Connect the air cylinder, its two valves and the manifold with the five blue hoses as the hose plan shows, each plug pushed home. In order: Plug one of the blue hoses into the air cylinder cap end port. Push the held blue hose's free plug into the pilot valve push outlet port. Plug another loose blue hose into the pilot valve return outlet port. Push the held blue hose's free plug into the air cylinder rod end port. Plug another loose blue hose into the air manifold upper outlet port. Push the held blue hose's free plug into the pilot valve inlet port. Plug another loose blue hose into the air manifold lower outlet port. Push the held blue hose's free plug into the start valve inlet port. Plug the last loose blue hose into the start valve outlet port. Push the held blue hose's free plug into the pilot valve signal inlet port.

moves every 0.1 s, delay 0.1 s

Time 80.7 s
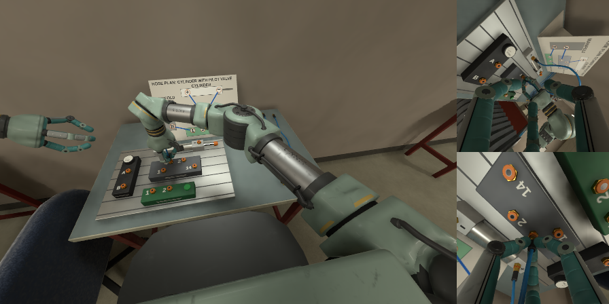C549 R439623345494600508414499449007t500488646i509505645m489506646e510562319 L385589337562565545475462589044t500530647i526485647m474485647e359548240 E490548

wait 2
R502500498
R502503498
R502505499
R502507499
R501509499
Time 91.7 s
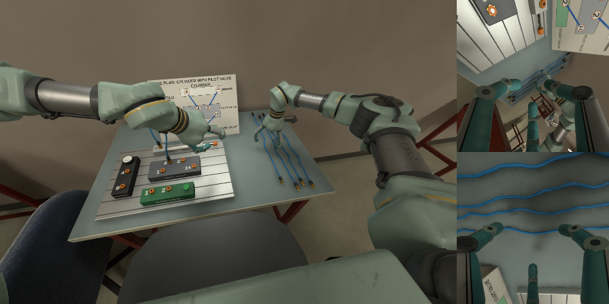C549 R548631382499600507457506410096t500439647i547527647m454527647e591559322 L487586336541577550457468584044t500530647i526485647m474485647e396528290 E490548

R500507501496499500500t500509500i490494493m510494493
R500507501496499500500t500509500i489494489m511494489
R500509501497500499500t500508500i489494489m511494489
R500516500498500499500t500511493i490494493m510494493
R500523499t500512490i491495497m509495497
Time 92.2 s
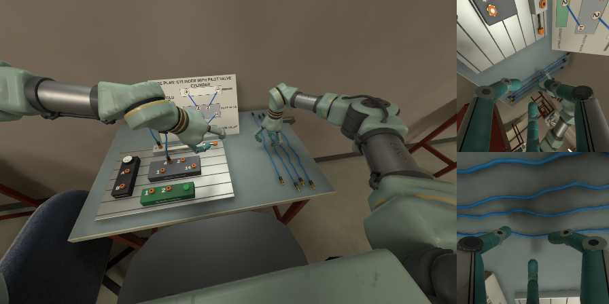C549 R548635382499600501458501409060t500453647i529517636m471517636e587561324 L487586336541577550457468584044t500530647i526485647m474485647e396528290 E490548

R500524499t500512487m505497499
R499521499t500511492i495497500m505497500
R499515499t500509496i496498500m504498500
R499510498t500507499
R500505499t500505500
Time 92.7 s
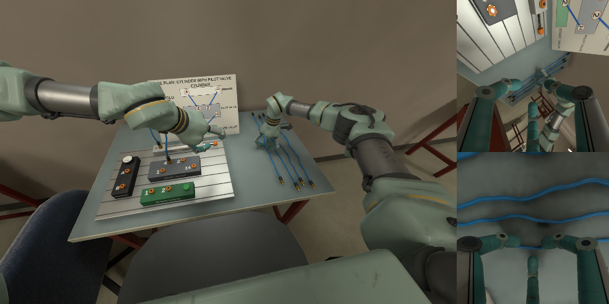C549 R548645383500600500458500409032t500472633i519511633m481511633e585566324 L487586336541577550457468584044t500530647i526485647m474485647e396528290 E490548

R500501499t500504500
Rt500503499i498499499m502499499
Rt500505497i494496496m506496496
Rt500502500i501500500m499500500
Ri502501501m498501501
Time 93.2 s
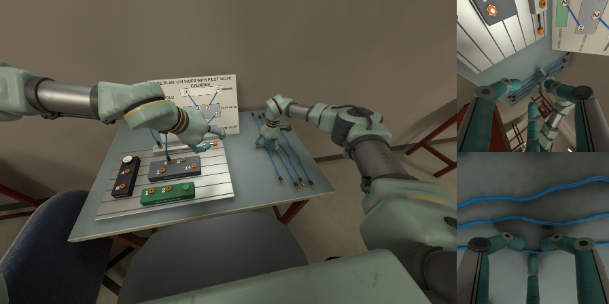C549 R548646383500600500458500409022t500479632i516509632m484509632e584567324 L487586336541577550457468584044t500530647i526485647m474485647e396528290 E490548

hold
R500499498
hold
R500500498
Rt500505500i496498500m504498500
hold
Rt500505500i496498500m504498500
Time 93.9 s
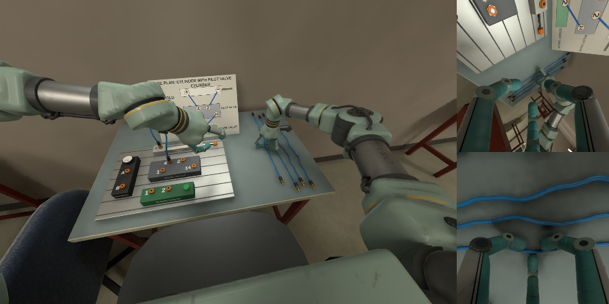C549 R548646383500600501458500409023t500481633i517510632m483510632e584567324 L487586336541577550457468584044t500530647i526485647m474485647e396528290 E490548

Rt500504500i496498500m504498500
R500500499t500504500i496498500m504498500
Rt500504500i496498500m504498500
Rt500504500i496497500m504497500
Rt500504500i496497500m504497500
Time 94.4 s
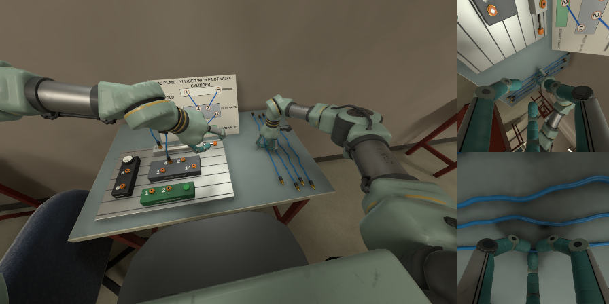C549 R548646383500600501458500409010t500488633i511507632m488507633e584568324 L487586336541577550457468584044t500530647i526485647m474485647e396528290 E490548

Rt500505500i496497500m504497500
Rt500505499i495498499m505496499
Rt500500499i495498499m505496499
Ri495498500m501498499
Ri494498499
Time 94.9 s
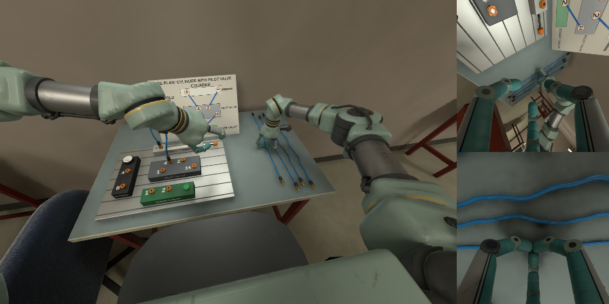C549 R548646383500600501458500409005t500489634i507503634m490507634e584567325 L487586336541577550457468584044t500530647i526485647m474485647e396528291 E490548

R501501499t500502499i498500498m503498498 L501500499
R500498499t500505497i496498496m506496496 L503502499
R500493499t500505497i495498495m508496495 L506506499499499501500
R500484499i495498496 L510509498498499502500
R500473498 L513511497497499502500
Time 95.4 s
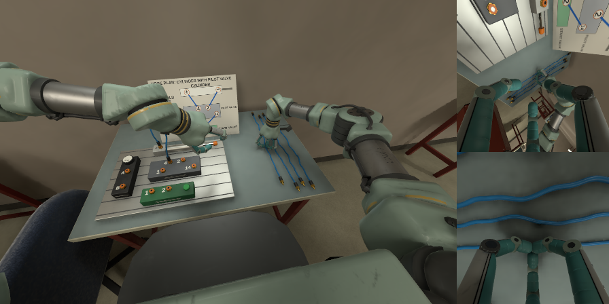C549 R548645383500600500458500409003t500491632i506503633m489506634e584567324 L488587336540577549457468585044t500530647i526485647m474485647e397528291 E490548

R498461497501502502500 L515512497497499502500
R496456494502505504500 L515513497497499502500
R491457491505509507500 L515514498497499503500
R488463488507514510500 L514514498497498503500
R485467486508516512500 L514513498497498503500
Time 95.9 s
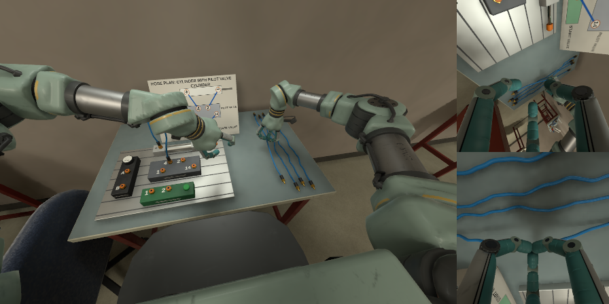C549 R546630381495600504451501413003t500491633i506502633m489506633e590559323 L494594335536581546457471585044t500530647i526485647m474485647e405530296 E490548

R484468486509517512500 L515513497497499502500e521503511
R484469486509517512500 L515514497497499502500
R484468485509517513500 L514514498497499502500
R484466485508517513500 L514514498497498502500
R485465486508516512500 L514513498497498502500
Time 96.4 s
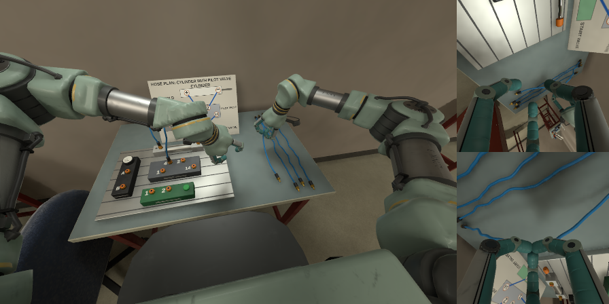C549 R540617376480596521431501428003t500491633i506502633m489506633e602558316 L501601335533584543456473586044t500530647i526485647m474485647e413531301 E490548

R488468490506512509500 L514513498497499502500
R492471493504508506500 L514513498497499503500
R495474495 L514514498497499503500
R497475497501503502500 L514513498497499502500
R497475497 L514513498497499502500
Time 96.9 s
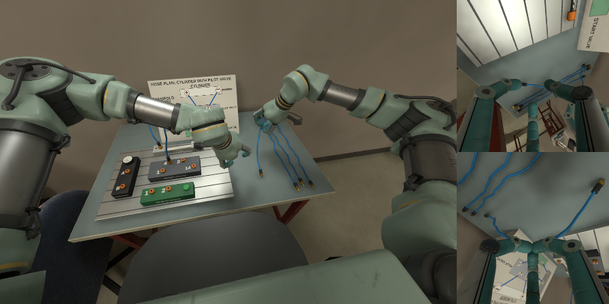C549 R536605373474592530421498439003t500491633i506502633m489506633e607556313 L507607335528587539455476586044t500530647i526485647m474485647e422534305 E490548

R497477497501502501500 L514513498497499502500
R497486497501501501500 L514513497497498502500
R498497497 L514513497498498502500
R499505498 L512511498498499502500
R499507498 L509508499
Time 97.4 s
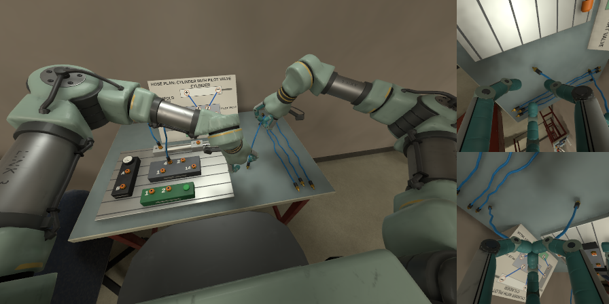C549 R535599372473591532420497440003t500491633i506502633m489506633e608553313 L513613334525590536454478586044t500530647i526485647m474485647e431538308 E490548

R499505499 L505504498499500501500
L501501498
hold
R499499498
hold
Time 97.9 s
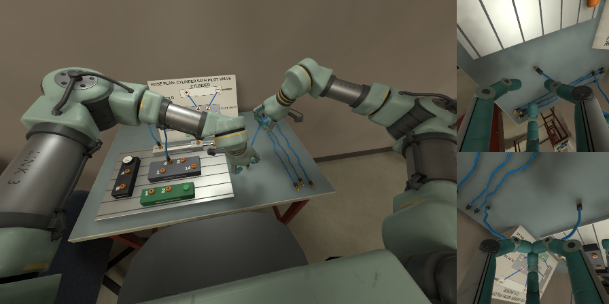C549 R535601372473591532420497440003t500491633i506502633m489506633e607554313 L515615334524591535454479586044t500530647i526485647m474485647e434539309 E490548

hold
hold
hold
L499499499
L500502503498501501500
L501507508495504502500
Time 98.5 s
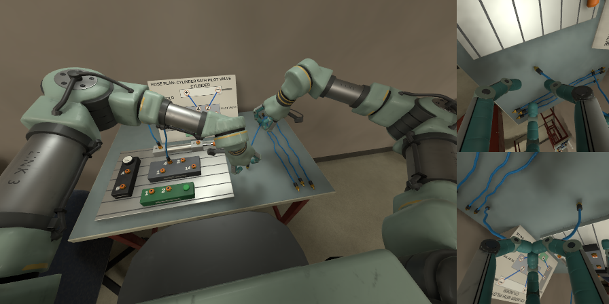C549 R535601372473591532420497440003t500491633i506502633m489506633e608554313 L515615334524591535454479586044t500530647i526485647m474485647e434539309 E490548

L503512514491506503500
L504516519489508504500
L505518522487509504500
L505518522487510504500
L504516519489509503500
